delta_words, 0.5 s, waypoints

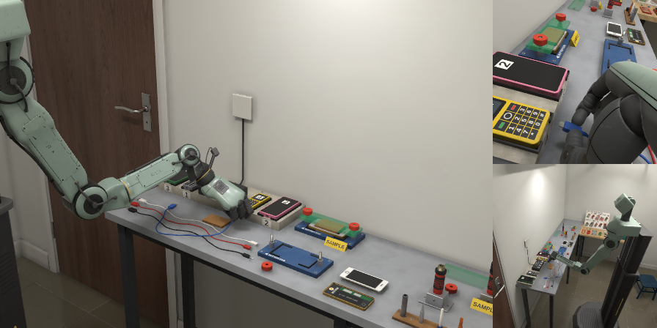R -13 898 1738, 28 91 31, 74 1 -68, 0, tips 22 41 128, 24 67 131, 8 54 75, -14 52 67. Base. Camera 1728, 0 38 92, 100 0 0

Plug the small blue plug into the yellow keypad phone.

R left 10 up 10 away 6 tipaway 16 tipright 13 close 1t502508497i502491495m500500501r500500500 B500500500
